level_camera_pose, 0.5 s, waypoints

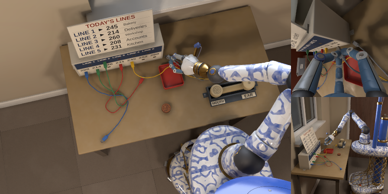R 116 1398 534, -66 58 48, 47 81 -33, 5, tips 0 -4 144, 13 5 145, -13 5 145. Base. Camera 1510, -1 97 25, 100 1 0
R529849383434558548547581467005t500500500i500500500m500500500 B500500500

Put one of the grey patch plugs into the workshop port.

R519853374463555575525583451000t500511494i479490487m520492488
